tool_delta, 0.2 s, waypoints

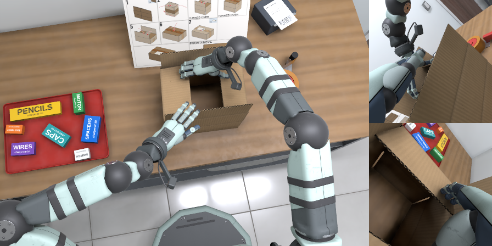R 71 1013 417, 11 99 3, -99 11 6, 81, tips 12 -32 89, 17 110 89, 3 111 90, -10 111 88. L -8 938 216, 16 96 22, -56 27 -78, 25, tips 47 -87 63, 22 -121 81, 4 -128 86, -15 -122 81. Base. Camera 1222, 1 97 26, 100 -1 0

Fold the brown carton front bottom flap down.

R494504523491502488500t500500500i501500500m500498502r500500500 L512493527505500500499t500500500i501501501m500500500r500500500 B500500500
